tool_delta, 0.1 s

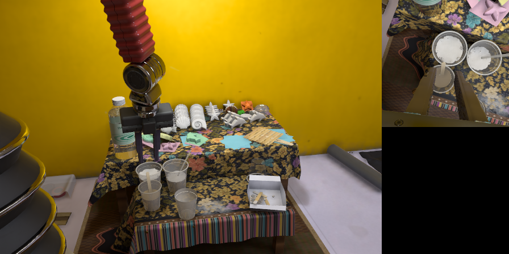R -140 463 797, -9 96 26, 96 2 27, 32. Camera 803, -2 43 90, 100 4 0

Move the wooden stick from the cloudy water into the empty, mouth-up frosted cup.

R504496526500501498500
